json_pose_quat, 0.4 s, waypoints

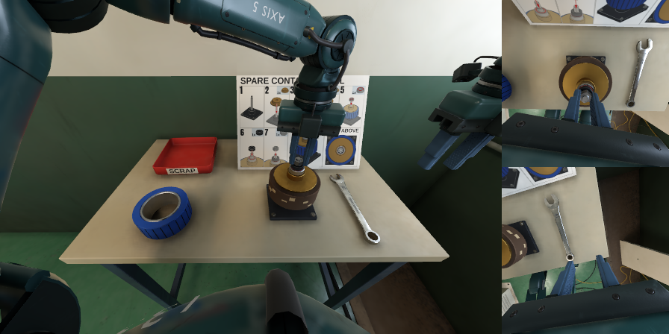R 407 -304 189, 0 0 -100, 14 -99 1, 40. L 426 -53 155, -1 0 -100, -6 -100 0, 18. Base. Head 8 40. Camera 113 12 382, 76 11 -64, 14 -99 0
{"right": {"position": [0.407, -0.304, 0.189], "rotation": [0.002, 0.998, 0.070, 0.001], "gripper": 0.040}, "left": {"position": [0.426, -0.053, 0.155], "rotation": [0.001, -0.999, 0.032, 0.006], "gripper": 0.018}, "base": [0.000, 0.000, 0.000], "head": [0.142, 0.698]}

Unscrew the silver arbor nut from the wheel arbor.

{"right": {"position": [0.407, -0.305, 0.189]}, "left": {"position": [0.428, -0.053, 0.155], "rotation": [0.005, -0.919, -0.393, 0.001], "gripper": 0.013}}
